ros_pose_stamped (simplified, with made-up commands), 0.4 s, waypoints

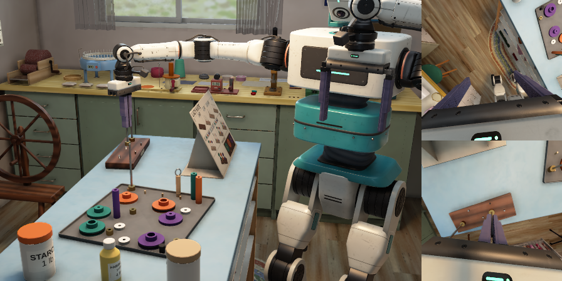R 268 -724 896, -1 1 -100, 100 7 0, 5. L 410 161 1101, 0 0 -100, 0 -100 0, 128. Base. Camera 1489 536 1419, -77 -55 -32, -59 81 1
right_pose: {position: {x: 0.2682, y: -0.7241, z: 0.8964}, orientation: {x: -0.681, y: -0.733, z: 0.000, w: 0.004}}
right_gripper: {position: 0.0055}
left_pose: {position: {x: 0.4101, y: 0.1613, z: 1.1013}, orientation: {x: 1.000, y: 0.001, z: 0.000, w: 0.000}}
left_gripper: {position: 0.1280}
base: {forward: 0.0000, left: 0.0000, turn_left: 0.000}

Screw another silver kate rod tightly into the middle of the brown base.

right_pose: {position: {x: 0.2484, y: -0.7645, z: 0.8959}, orientation: {x: -0.577, y: -0.816, z: 0.003, w: 0.001}}
right_gripper: {position: 0.0000}
